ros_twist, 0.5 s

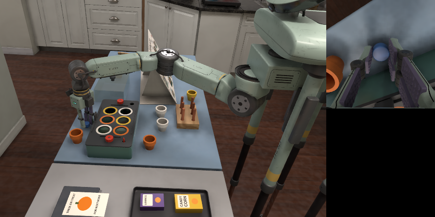R 866 -78 30, 0 0 -100, -47 -88 0, 25. Base. Camera 547 804 710, -1 -83 -55, -100 -2 5

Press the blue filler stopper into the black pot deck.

twist: {linear: {x: -0.018, y: -0.011, z: 0.173}, angular: {x: 0.00, y: 0.00, z: -0.09}}
gripper: {position: 0.018}
cmd_vel: {linear: {x: 0.000, y: 0.000}, angular: {z: 0.000}}
